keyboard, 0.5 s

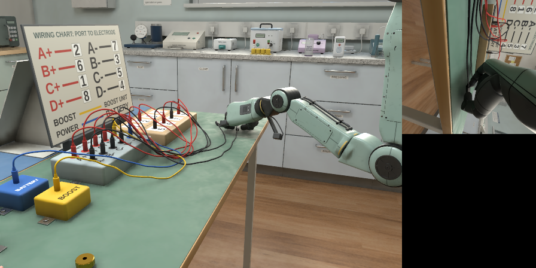R 133 356 1194, 3 56 83, -100 -4 6, 7, tips 23 38 129, 24 75 130, 8 52 89, -13 49 79. Base. Camera 1084, 0 30 95, 100 -1 0

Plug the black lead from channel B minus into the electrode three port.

> f6 w1 x4 thumb -1 3 0 index 0 -3 1
